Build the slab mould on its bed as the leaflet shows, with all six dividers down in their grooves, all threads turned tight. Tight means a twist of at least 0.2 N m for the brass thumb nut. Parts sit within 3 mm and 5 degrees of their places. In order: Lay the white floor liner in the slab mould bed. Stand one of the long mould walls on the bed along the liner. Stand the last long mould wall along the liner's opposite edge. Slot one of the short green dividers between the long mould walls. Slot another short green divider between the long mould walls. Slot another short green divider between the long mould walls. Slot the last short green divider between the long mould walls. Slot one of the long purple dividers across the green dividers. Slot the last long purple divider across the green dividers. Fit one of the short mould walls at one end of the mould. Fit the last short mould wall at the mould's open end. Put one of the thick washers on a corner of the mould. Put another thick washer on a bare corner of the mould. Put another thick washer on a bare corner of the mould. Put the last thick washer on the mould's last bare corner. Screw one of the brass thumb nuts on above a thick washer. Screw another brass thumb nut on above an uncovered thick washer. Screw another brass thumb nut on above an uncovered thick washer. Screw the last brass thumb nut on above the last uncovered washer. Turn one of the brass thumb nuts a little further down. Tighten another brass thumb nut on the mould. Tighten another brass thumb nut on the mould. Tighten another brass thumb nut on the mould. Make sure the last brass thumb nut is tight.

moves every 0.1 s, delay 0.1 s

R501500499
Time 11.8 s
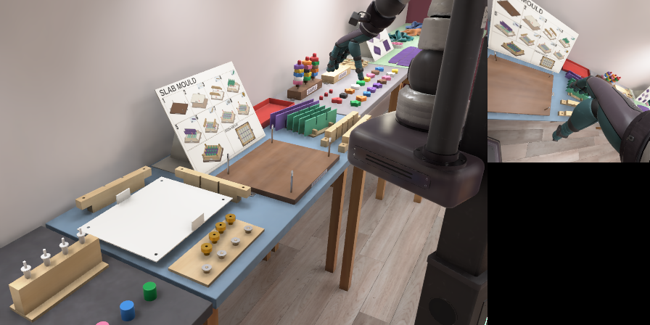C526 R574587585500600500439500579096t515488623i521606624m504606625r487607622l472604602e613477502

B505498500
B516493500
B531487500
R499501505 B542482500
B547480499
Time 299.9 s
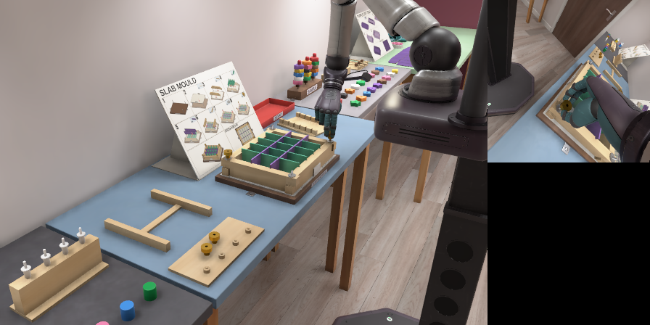C526 R571642601499600500469500405018t515530624i524564625m506563625r490543556l478542551e569513588

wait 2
Rt503519494m500494498
hold
R501501499
hold
R501502498500502500500
R501502498500512500500
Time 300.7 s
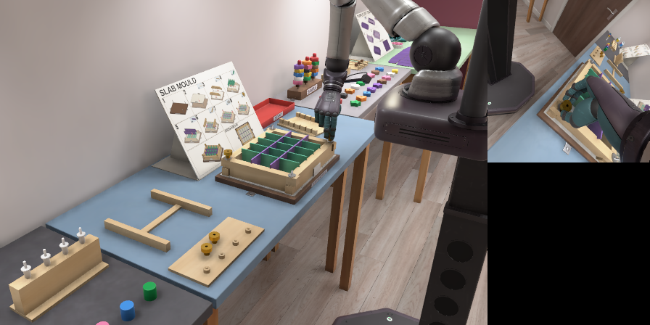C526 R571643601499600500467500405018t515530624i524563625m506562624r490543556l478542551e569514588

R501502498500525500500
R501501498500542500500
R501501498500556500500
R501501498500564501500
R500501499500567501500
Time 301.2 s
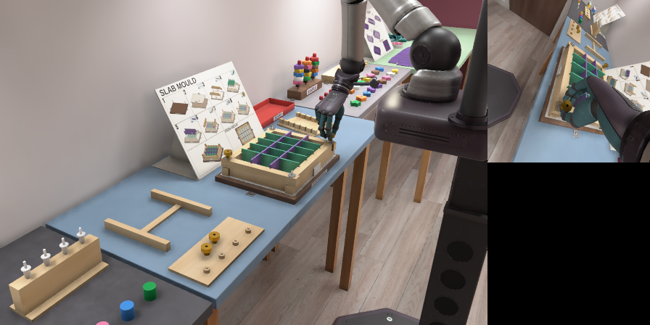C526 R571643601499600500418500442018t515530624i524563625m506562624r490543556l478542551e577510591

R500501499500566501500
R500501499499564500500
R500501499499562500500
R499501498499560500500e485499491
R500501498500559500500e455506477
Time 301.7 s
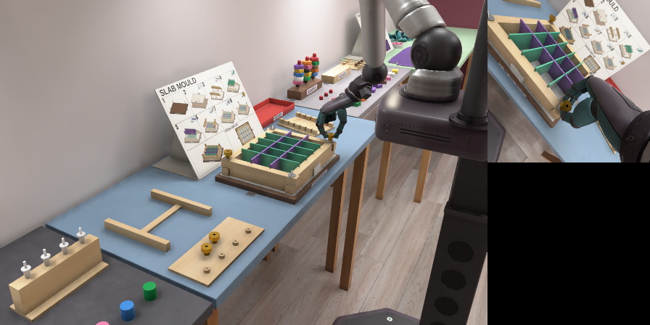C526 R571643601499600499410499543018t514529624i523562625m506562624r490543556l478542551e583505591

R500502498500559499500e433511461
R500501499501559499500e434509452
R500501500501558499500
R501501500501557500500
R501501500501553500500t505519494i499493498m500496499
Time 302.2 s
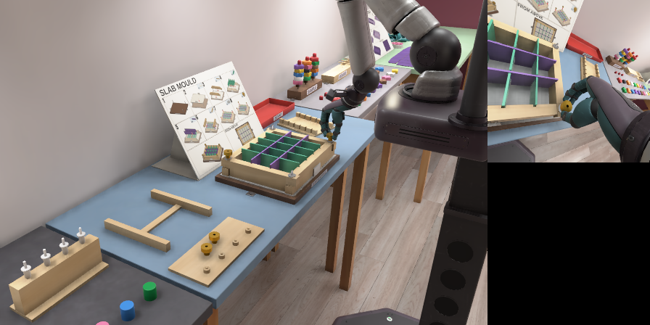C526 R571643601499600500467500595018t514529624i523562625m506562624r490543556l478542551e561507573

R501501500500549500500
R501501500500546499500e464507437
R500501500500538500500
R499501499500527500500
R500501500500519500500
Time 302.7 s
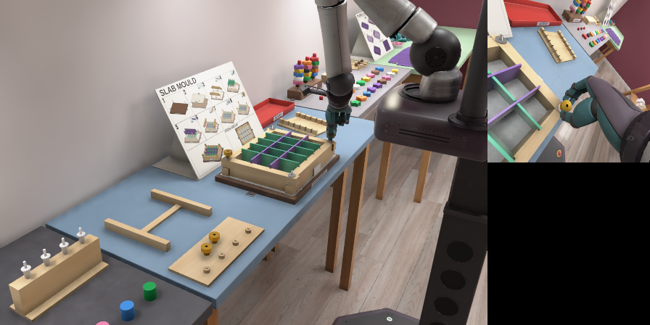C526 R571643600500600500530500595018t515530624i524563625m506562625r490543556l478542551e548509549

R505503499499516499500e470531443
R503503500500515499500e463555417
R499502501500513501500e465571406
R498499501501513501500t501519494i498490497
R498499502501513501500
